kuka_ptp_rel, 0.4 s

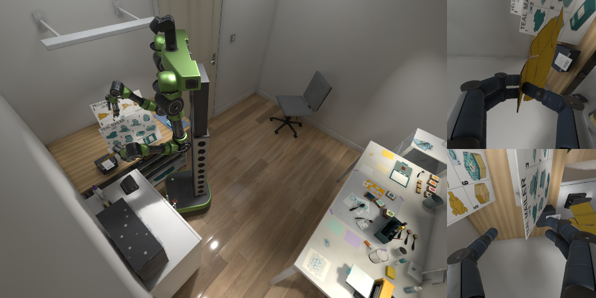R joints -11 5 133 -33 -105 -122, 496 -187 1212, 25 15 -96, -50 86 1, 80, tips 0 -49 146, 12 48 147, -12 48 147. L joints 27 -14 136 32 -109 -58, 446 203 1212, 67 -68 -31, -22 22 -95, 0, tips 0 8 129, 12 -7 130, -12 -7 130. Torso joints 829. Base. Camera 96 1165 2278, -23 -61 -76, -96 25 10

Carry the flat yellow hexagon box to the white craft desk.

R: PTP_REL {A1 0.11, A2 0.23, A3 -0.45, A4 0.11, A5 0.13, A6 0.02}
R: GRIP(79.8)
L: PTP_REL {A1 -0.26, A2 0.28, A3 -0.33, A4 -0.12, A5 0.07, A6 0.20}
SET_base({forward -111.4, left 15.3, turn_left 1.95})
